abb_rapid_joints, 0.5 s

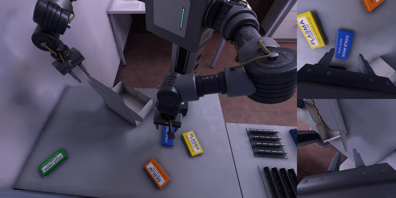R joints 114 -1 -130 56 -69 53 -125, 624 -101 232, -14 10 -98, 99 3 -14, 36. L joints 103 41 -120 108 -67 3 10, 495 309 73, 0 0 -100, 56 -83 0, 72. Torso joints 710. Base. Camera 722 456 701, -38 -43 -82, -70 71 -5
T_ROB_R: MoveAbsJ [114.5,-1.0,-130.3,55.9,-68.9,52.7,-125.3], vmax, fine, tool0;
T_ROB_R: g_MoveTo 36.2;
T_ROB_L: MoveAbsJ [103.3,40.6,-120.3,108.4,-66.6,2.9,9.5], vmax, fine, tool0;
T_ROB_L: g_MoveTo 72.1;
Set_torso [710.0];
Set_base [0.0,0.0,0.0];

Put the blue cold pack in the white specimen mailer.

T_ROB_R: MoveAbsJ [114.2,-4.2,-132.3,53.0,-68.0,55.4,-126.4], vmax, fine, tool0;
T_ROB_L: MoveAbsJ [103.5,43.0,-120.5,110.1,-66.9,2.2,9.9], vmax, fine, tool0;
Set_base [0.2,0.0,-0.2];
